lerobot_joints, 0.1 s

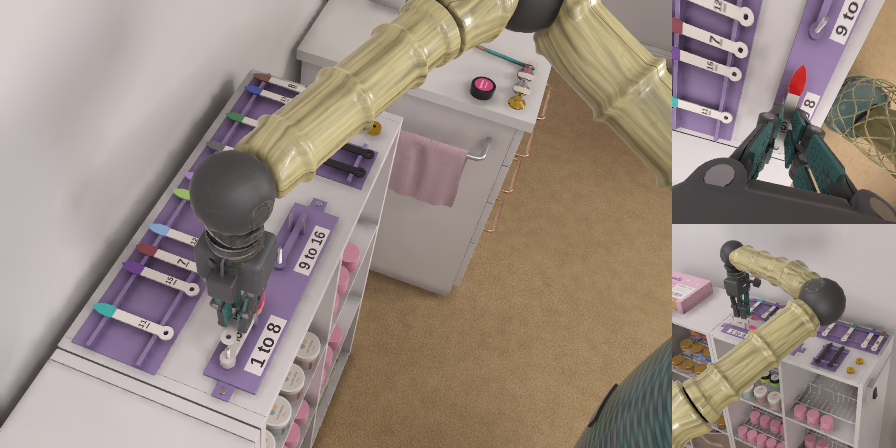R joints 109 10 82 99 108 83 -25, 622 198 76, 0 -1 -100, -93 -37 0, 13. Torso joints 557. Camera 289 515 862, 33 -51 -79, -77 -63 9
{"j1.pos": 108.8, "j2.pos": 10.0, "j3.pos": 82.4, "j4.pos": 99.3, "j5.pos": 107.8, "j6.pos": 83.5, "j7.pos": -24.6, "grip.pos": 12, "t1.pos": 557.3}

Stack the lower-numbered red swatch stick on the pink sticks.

{"j1.pos": 108.8, "j2.pos": 9.3, "j3.pos": 82.2, "j4.pos": 99.6, "j5.pos": 107.9, "j6.pos": 82.7, "j7.pos": -21.5, "grip.pos": 0, "t1.pos": 557.3}
